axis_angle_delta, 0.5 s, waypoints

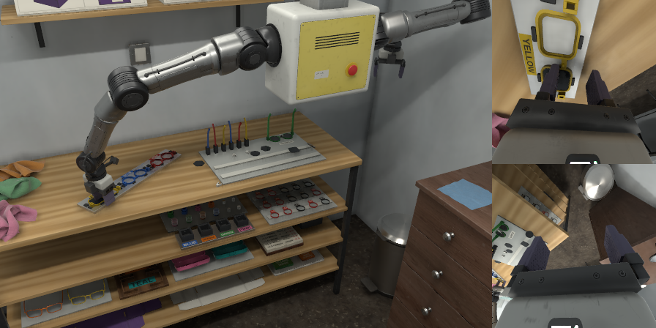R 241 -520 306, 0 0 -100, -57 -82 0, 94. L 215 711 31, 8 -11 -99, -85 -53 -1, 47. Base. Camera -1198 810 959, 78 -36 -51, -42 -91 0

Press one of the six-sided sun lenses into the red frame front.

right position: 0.0 -0.1 0.0; rotation: -0.22 0.58 0.78 0.4
left position: 0.5 -1.3 2.5; rotation: 0.29 0.95 -0.15 0.6; gripper: 5.0
base: 0.0 0.0 0.0
